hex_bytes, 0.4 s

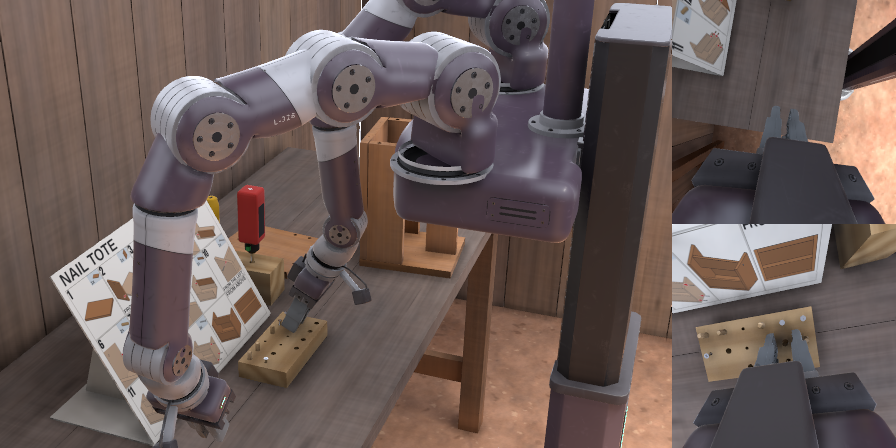R -74 853 1432, -40 90 16, 37 0 93, 23. L -166 774 1016, 18 85 49, 93 1 -36, 13. Base. Camera 1663, 0 42 91, 100 0 0

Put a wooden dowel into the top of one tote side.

8017FE8068017F7813FEC800800800800800800DDC800800800
